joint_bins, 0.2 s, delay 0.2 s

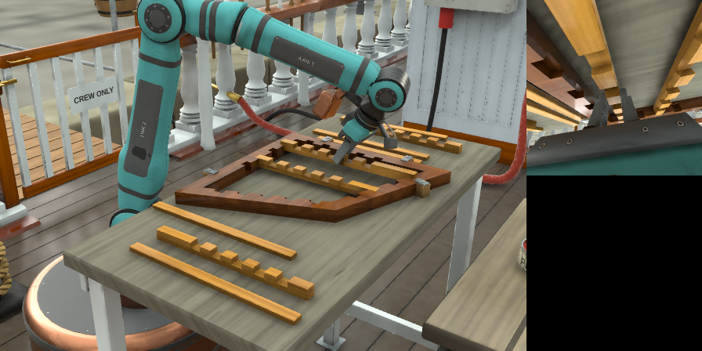R joints 3 8 102 11 99 -160, 611 11 35, -47 21 -86, -41 -91 0, 21. Camera 742 -1417 625, -20 89 -41, 98 22 -1

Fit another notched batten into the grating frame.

128 128 128 128 127 128 24
